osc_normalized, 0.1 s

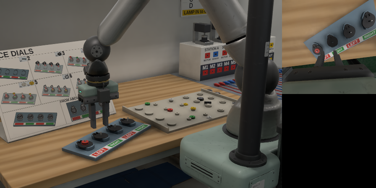R 351 318 80, 0 0 -100, -8 -100 0, 29. Base. Camera -608 863 507, 77 -56 -29, -59 -81 0

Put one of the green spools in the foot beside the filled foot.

[-0.002, -0.141, 0.019, 0.002, -0.002, -0.067, 0.47, 0.000, 0.000, 0.000]
